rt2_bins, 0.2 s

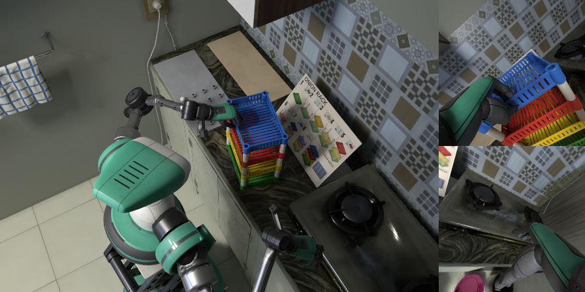R 341 -428 1143, 0 1 -100, 86 -51 0, 96, tips 15 -12 123, 21 106 124, 4 106 125, -13 107 122, -28 104 102. L 471 87 1173, 35 -13 -93, -86 34 -38, 0, tips 15 -42 123, 23 -54 125, 6 -53 125, -10 -43 56, -22 -42 51. Base. Camera -108 -619 2438, 31 44 -84, 80 -60 -1

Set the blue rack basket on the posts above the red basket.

0 128 128 128 128 128 128 0 128 128 128 128 128 128 128 128 128 128 128 128 128 128 128 129 128 124 128 128 128 254 128 128 128 128 128 128 128 128 128 128 128 128 128 128 128 128 128 128
